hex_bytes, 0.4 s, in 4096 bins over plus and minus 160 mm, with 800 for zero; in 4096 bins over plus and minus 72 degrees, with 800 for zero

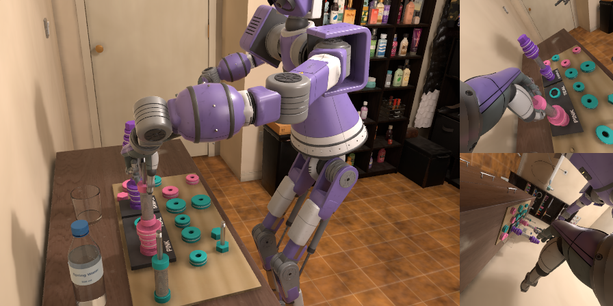R -162 474 1515, -80 15 -59, 59 0 -81, 96, tips 15 -12 123, 21 106 124, 4 106 125, -13 107 122. L -185 462 813, 0 100 0, 54 0 -84, 31, tips 15 -22 124, 24 -68 126, 6 -69 126, -10 -43 56. Base. Camera 677, 1 42 91, 100 -3 0

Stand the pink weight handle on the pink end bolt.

8008008008008008000008008008008008008008008008008008008008018058087FA8073B99467FE84E8037FF79D8058007B480280080D819800800800
